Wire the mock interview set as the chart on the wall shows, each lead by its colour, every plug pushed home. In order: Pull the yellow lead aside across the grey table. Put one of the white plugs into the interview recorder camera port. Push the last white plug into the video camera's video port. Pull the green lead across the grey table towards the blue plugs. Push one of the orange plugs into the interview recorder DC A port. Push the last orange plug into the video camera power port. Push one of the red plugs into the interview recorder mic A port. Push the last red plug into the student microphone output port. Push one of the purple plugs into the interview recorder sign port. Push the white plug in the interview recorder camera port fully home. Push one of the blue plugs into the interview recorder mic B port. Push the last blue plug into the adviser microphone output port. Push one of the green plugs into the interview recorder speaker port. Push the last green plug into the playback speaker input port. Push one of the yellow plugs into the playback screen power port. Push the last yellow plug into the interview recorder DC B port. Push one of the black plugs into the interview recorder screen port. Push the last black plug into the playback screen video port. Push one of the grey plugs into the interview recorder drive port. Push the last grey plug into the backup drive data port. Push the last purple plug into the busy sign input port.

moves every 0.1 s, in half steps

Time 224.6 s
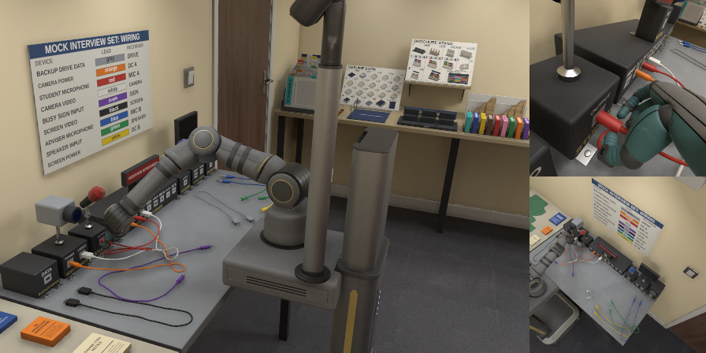C521 R388691592451586512524500597013t514522591i514557591m505536563e464607589

R559438487500514500500
R583436481500528500500m500500499
R607438476500538500500
R620446473500548500500
R626456469502556501500
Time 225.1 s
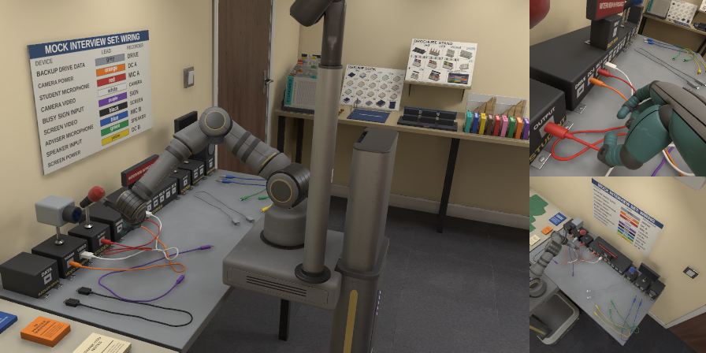C521 R407678588453586522544500590013t514522591i514557591m505536562e471592589

R621466465502564501500e514474489
R616476458502566501500e505488489
R607484452501566498500
R602490445501566498500
R594494437501568498500
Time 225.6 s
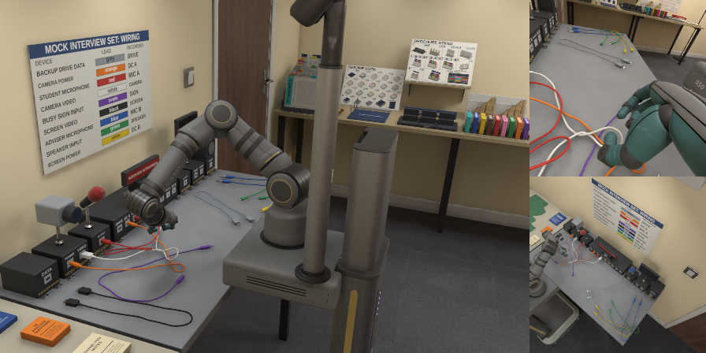C521 R433672579468585543581501559013t514522591i514557591m505536562e473588586

R589498428501568498500
R581502422501566498500
R570506418501566498500
R550510417501566498500
R532516420501566498500
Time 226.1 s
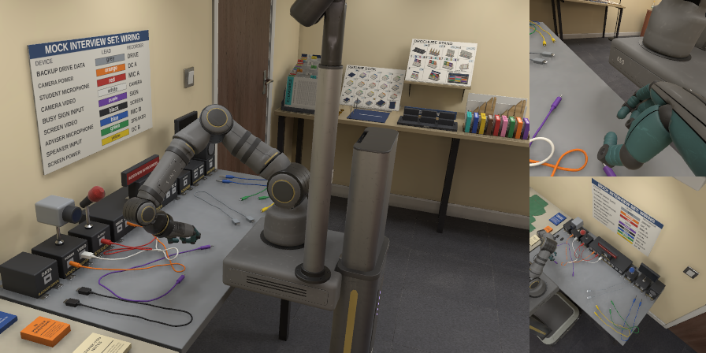C521 R451673562493584554599500512013t514522591i514557591m505536562e470591581

R504526427500562500500e467550485
R478536437500556500500
R460546453500546500500
R456552467500534500500
R465552480500522500500
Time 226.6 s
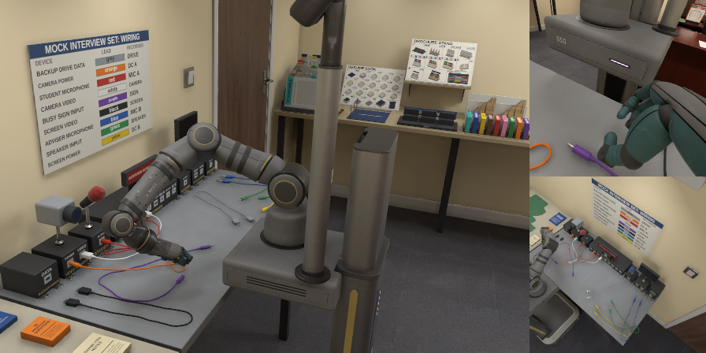C521 R449680549514584553597500474013t514522591i514557591m505536562e462604577

R480548491
R490536498
hold
hold
hold
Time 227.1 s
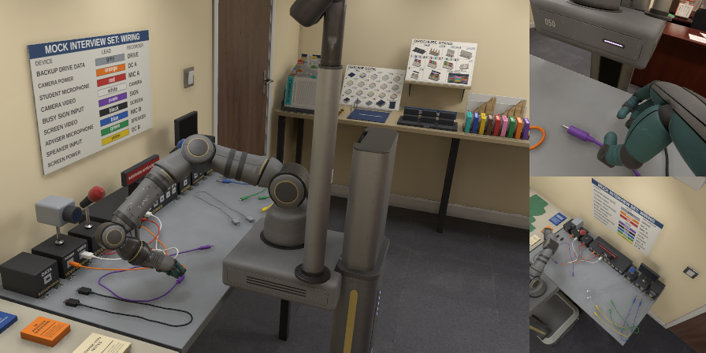C521 R445688547518584552595500467013t514522591i514557591m505536562e460610575

R502500505
R506504520
R511512538
R515528549
R516542547
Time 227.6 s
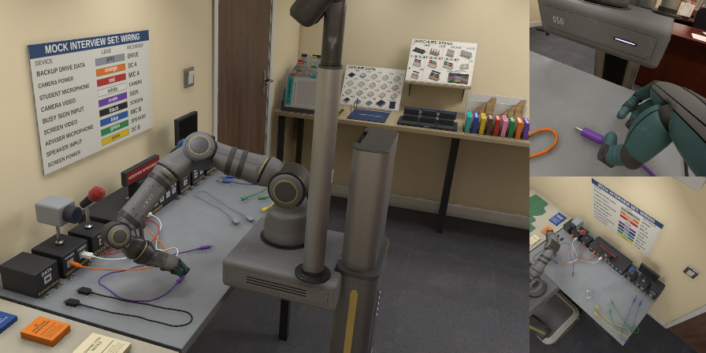C521 R447690552518584552595500467013t514522591i514557591m505536562e461609578

R512550536497498501500
R507548523
R503540512
R502532505
hold
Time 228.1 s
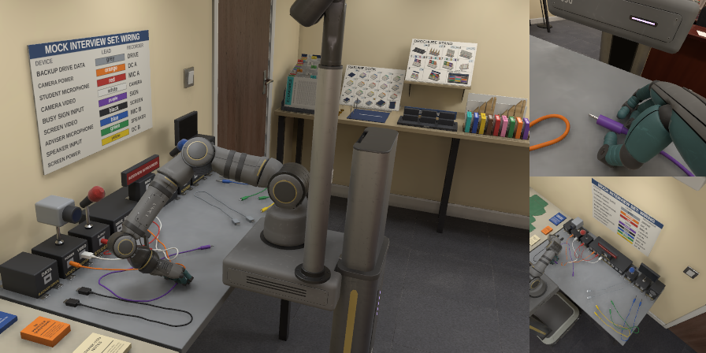C521 R448701557517584551595500468013t514522591i514557591m505536562e460614580

hold
Ri500499500
hold
Rm500500501
Rt500503500i500498500
Rt500505500i500495500
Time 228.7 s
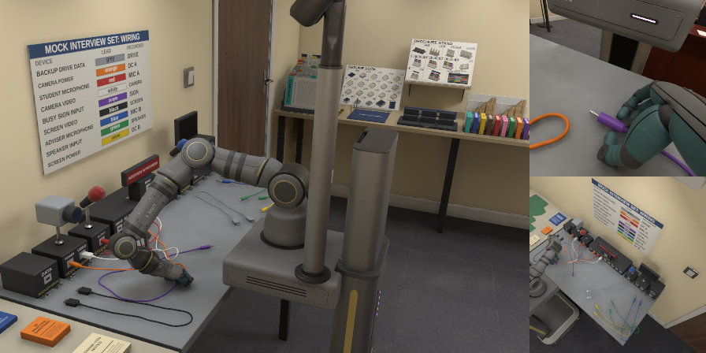C521 R448701557517584551595500468012t514522591i514556591m505536562e460614580

hold
Ri501495500
Rt500502500i501495500
Ri501495500
Rt500502500i500499500
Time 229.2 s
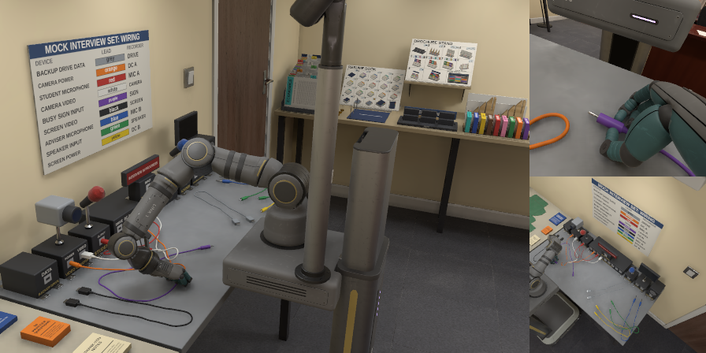C521 R448701557517584551595500468003t515527591i516549592m505536563e460614580

Rt500501498i500497498
Rt501508495i502491494m500500498
Rt502514492i503485491m500500497
hold
Rt501509496i501492496m500500497
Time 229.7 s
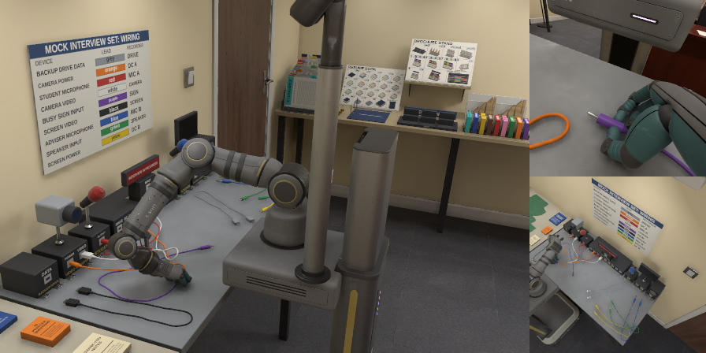C521 R448701557517584551595500468001t515528589i516547590m506536560e460614580

Rt501505498i501496498m500500497
hold
Rm500500497
R499498502t501508497i500492497
R499494502
